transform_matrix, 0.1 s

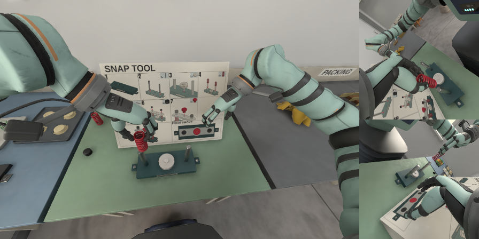R 463 -192 932, 0 0 -100, -24 97 0, 67, tips 12 -1 104, 18 79 106, 4 79 105. L 384 47 999, 0 1 -100, 3 100 1, 20, tips 13 -22 104, 17 -54 105, 4 -55 105. Base. Camera 221 -14 1243, 64 -13 -76, -15 -99 4
right matrix: -0.971 -0.239 -0.001 0.463 -0.239 0.971 -0.003 -0.192 0.002 -0.002 -1.000 0.932; gripper: 0.067; thumb: 0.012 -0.001 0.104; index: 0.018 0.079 0.106; middle: 0.004 0.079 0.105
left matrix: -1.000 0.027 0.000 0.384 0.027 1.000 0.012 0.047 0.000 0.012 -1.000 0.999; gripper: 0.020; thumb: 0.013 -0.022 0.104; index: 0.017 -0.054 0.105; middle: 0.004 -0.055 0.105
base: 0.000 0.000 0.000

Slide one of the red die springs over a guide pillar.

right matrix: -0.971 -0.239 0.000 0.463 -0.239 0.971 -0.002 -0.192 0.001 -0.002 -1.000 0.932; index: 0.018 0.079 0.105
left matrix: -1.000 0.025 0.001 0.383 0.025 1.000 0.001 -0.002 -0.001 0.001 -1.000 1.004; gripper: 0.005; thumb: 0.014 -0.033 0.101; index: 0.017 -0.048 0.103; middle: 0.004 -0.050 0.103
base: 0.000 0.000 -0.001
